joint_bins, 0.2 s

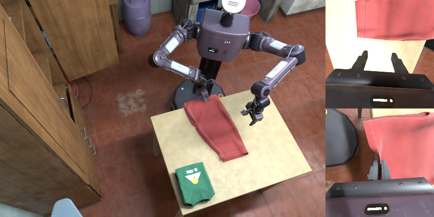R joints 92 29 -127 127 -34 -29 50, 319 -6 805, 18 37 -91, 82 45 34, 8. L joints 132 33 -131 87 -77 34 75, 541 245 1062, 0 -1 -100, -87 -49 0, 60. Torso joints 711. Base. Camera 1326 -159 2505, -46 -7 -89, -21 98 3

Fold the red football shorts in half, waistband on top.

121 136 129 133 132 118 117 12 127 128 128 128 129 127 128 139 129 128 128 128
